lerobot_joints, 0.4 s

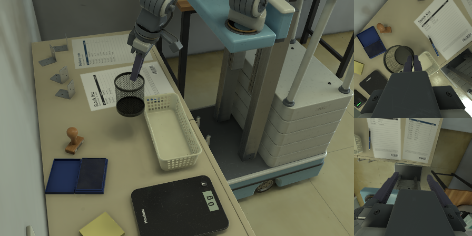R joints -23 -1 104 0 77 23, 575 -61 1172, 0 0 -100, 0 -100 0, 80. L joints 29 27 97 18 51 -78, 718 362 1022, 21 -16 -96, -61 -79 0, 5. Torso joints 716. Camera 922 1167 1638, -28 -67 -68, -94 35 5
{"right_j1.pos": -22.8, "right_j2.pos": -1.3, "right_j3.pos": 104.2, "right_j4.pos": 0.0, "right_j5.pos": 77.1, "right_j6.pos": 22.8, "right_grip.pos": 100, "left_j1.pos": 29.2, "left_j2.pos": 27.4, "left_j3.pos": 96.9, "left_j4.pos": 18.1, "left_j5.pos": 51.2, "left_j6.pos": -78.0, "left_grip.pos": 6, "t1.pos": 716.2}

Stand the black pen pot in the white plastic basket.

{"right_j1.pos": -22.8, "right_j2.pos": -1.4, "right_j3.pos": 104.3, "right_j4.pos": 0.0, "right_j5.pos": 77.1, "right_j6.pos": 22.8, "right_grip.pos": 100, "left_j1.pos": 40.3, "left_j2.pos": 20.2, "left_j3.pos": 112.4, "left_j4.pos": 20.4, "left_j5.pos": 44.0, "left_j6.pos": -84.8, "left_grip.pos": 0, "t1.pos": 716.3}
